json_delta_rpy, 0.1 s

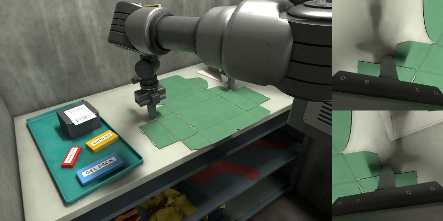R 634 -185 12, 2 0 -100, 3 -100 0, 0. L 622 240 12, 1 0 -100, 3 -100 0, 0. Base. Camera -78 560 523, 74 -40 -54, -50 -86 -4

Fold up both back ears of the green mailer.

{"right": {"position": {"x": 0.2, "y": 2.6, "z": -0.4}, "rotation": {"roll": 0.2, "pitch": 0.5, "yaw": -0.1}}, "left": {"position": {"x": 0.4, "y": -1.9, "z": 0.0}}}
